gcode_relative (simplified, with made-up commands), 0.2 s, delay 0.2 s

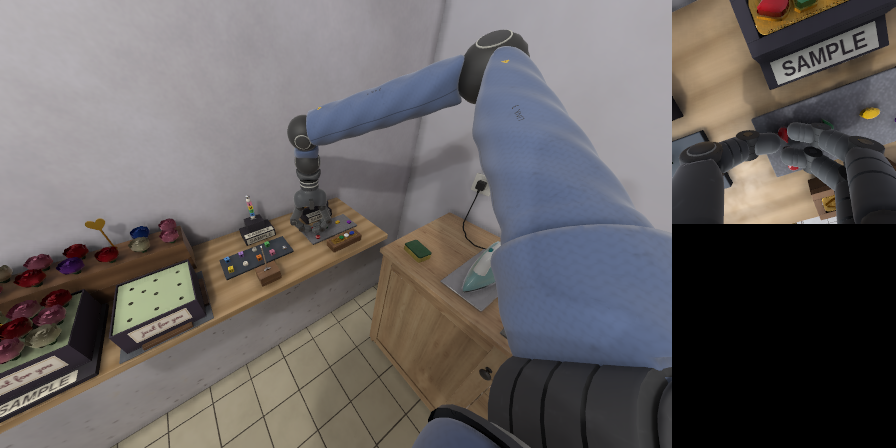R 776 -231 18, 1 1 -100, -23 -97 -1, 3, tips 0 -15 159, 15 13 161, -15 7 158. Camera 137 -42 531, 74 -33 -59, -41 -91 0

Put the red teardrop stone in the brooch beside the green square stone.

G91 G1 X0.3 Y-0.7 Z-0.1 A0.0 B0.0 C0.0 S0.0
